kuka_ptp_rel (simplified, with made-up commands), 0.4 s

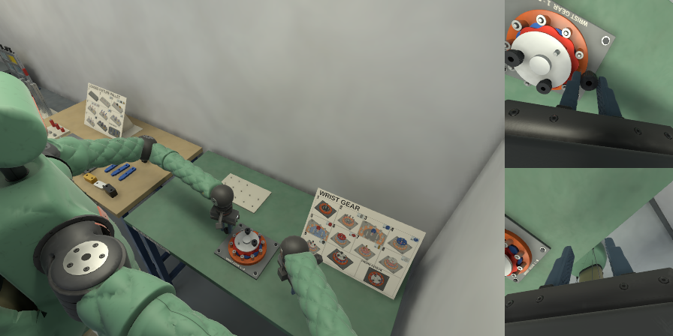R joints 83 76 -112 128 -110 69 -105, 529 -399 182, 0 0 -100, -33 -94 0, 48. L joints 54 28 -85 117 -123 94 112, 539 -36 133, -1 0 -100, -42 91 1, 25. Torso joints 922. Base. Camera 122 -678 1159, 50 55 -67, 73 -69 -3

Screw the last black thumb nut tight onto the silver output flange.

R: PTP_REL {A1 0.02, A2 -0.05, A3 0.01, A4 0.05, A5 -0.03, A6 0.07, A7 0.11}
L: PTP_REL {A1 -4.14, A2 -6.10, A3 4.73, A4 -4.47, A5 -3.45, A6 4.30, A7 29.54}
L: GRIP(0.0)
